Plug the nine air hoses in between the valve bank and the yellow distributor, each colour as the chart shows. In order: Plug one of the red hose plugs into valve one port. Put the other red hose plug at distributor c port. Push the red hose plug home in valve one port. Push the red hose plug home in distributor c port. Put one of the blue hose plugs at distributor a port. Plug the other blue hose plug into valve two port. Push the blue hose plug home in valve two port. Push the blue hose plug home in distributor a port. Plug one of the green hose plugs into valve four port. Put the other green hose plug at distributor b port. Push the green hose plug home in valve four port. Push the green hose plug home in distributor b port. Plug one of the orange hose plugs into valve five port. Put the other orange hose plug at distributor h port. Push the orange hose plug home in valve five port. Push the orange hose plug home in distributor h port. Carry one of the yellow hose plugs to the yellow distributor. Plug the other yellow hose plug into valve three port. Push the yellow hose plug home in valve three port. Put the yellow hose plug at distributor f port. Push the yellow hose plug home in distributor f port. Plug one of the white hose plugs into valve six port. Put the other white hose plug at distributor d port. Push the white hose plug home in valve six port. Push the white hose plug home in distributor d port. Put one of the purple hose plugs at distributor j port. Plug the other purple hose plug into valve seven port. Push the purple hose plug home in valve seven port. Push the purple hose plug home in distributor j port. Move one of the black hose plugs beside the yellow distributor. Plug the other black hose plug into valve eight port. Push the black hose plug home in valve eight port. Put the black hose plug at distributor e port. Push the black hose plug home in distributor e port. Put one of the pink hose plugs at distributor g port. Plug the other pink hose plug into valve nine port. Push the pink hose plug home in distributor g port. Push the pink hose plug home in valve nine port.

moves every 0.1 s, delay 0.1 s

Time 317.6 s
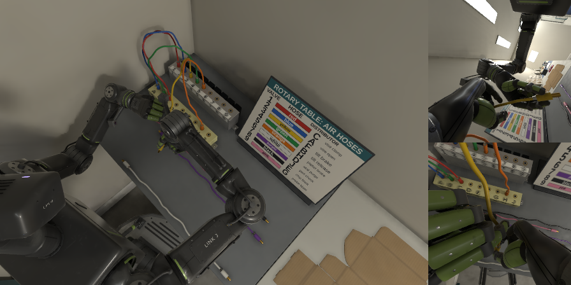C566 R457725341432572487564567537001t515536624i516560625m506545563r490542556l478542551e522687279 L464709356589542479476579556011t515472624i515435625m506457574r490459563l479461558e375744334

Li500501500r500500502
Lr500500502
hold
L497498499r500501501
L494496500
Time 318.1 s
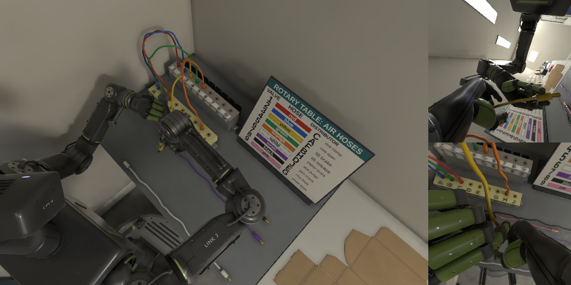C566 R457725341432572487564567537001t515536624i516560625m506545563r490542556l478542551e522687279 L463709356589542479476579556013t515473624i515433625m507456574r490459566l479461559e374744334

L488493502
L483492504500499500500
L484497504497495503500
L487503504494490506500
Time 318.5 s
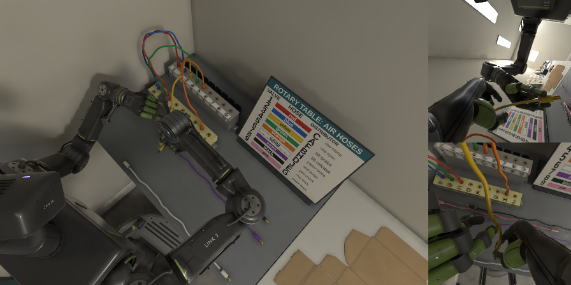C566 R457725341432572487564567537001t515536624i516560625m506545563r490542556l478542551e522687279 L457707358588543482472580553013t515473624i515433625m507456574r490460566l479461559e370744335

L489506504492488507500
R501498500 L489506504492487507500
R503492506502505496500 L490506504492487507500
R504485513505510492500 L490506504492487507500
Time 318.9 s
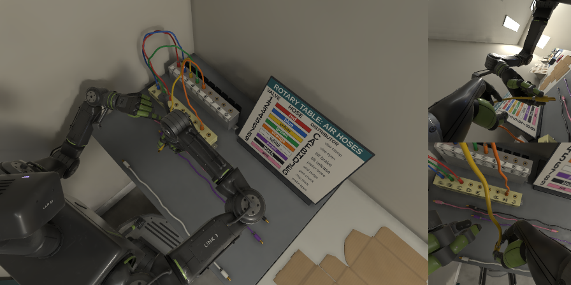C566 R458724342432573488565567537001t515536624i516560625m506545563r490542556l478542551e522687279 L452710361586550492457581539013t515473624i515433625m507456574r490460566l479461559e363745331

R504481516506512491500 L489507504492487507500
R504481516506512491500 L489507504492487507500
R504483516506512490500 L490506504493487506500
R505486516506512490500 L490506504493487506500
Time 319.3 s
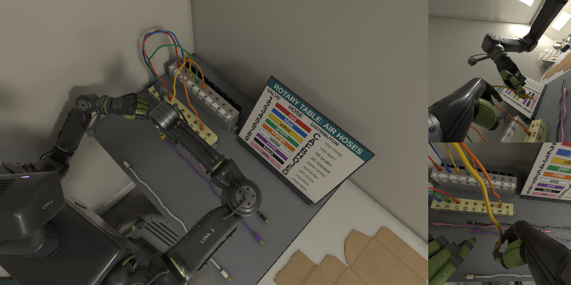C566 R460716351445583508581552528001t515536624i516560625m506545563r490542556l478542551e518679285 L447714364580559503441579515013t515473624i515433625m507456574r490460566l479461559e352746325

R505494516506512491500e488486511 L490507506492487506500e491499496
R504504516505512491500 L490508507492486505500e488501490
R505514516505512491500 L491509507493486503500
R505520516506512490500 L491509508493486502500
